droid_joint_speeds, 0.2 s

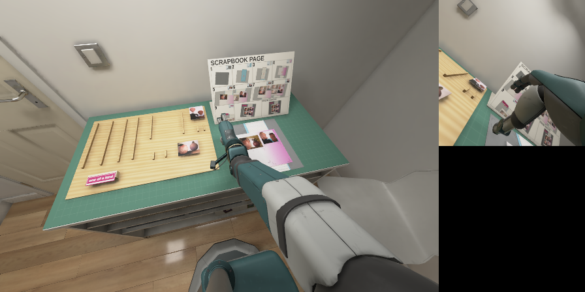R joints -89 22 117 -38 0, 58 648 96, 1 67 -74, 2 74 67, 85, tips 15 -3 124, 21 97 125, 4 97 125. Torso joints 485. Base. Head 77 55. Camera -44 244 576, 13 56 -82, 98 -22 0

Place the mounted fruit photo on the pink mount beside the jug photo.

[0.00, 0.00, 0.00, 0.00, 0.00, 0.12, 0.000, 0.000, 0.000, 0.000, 0.000, 0.000, 0.000, 0.000, 0.000, 0.000, -0.249, -0.001, 0.03, 0.00, 0.00]
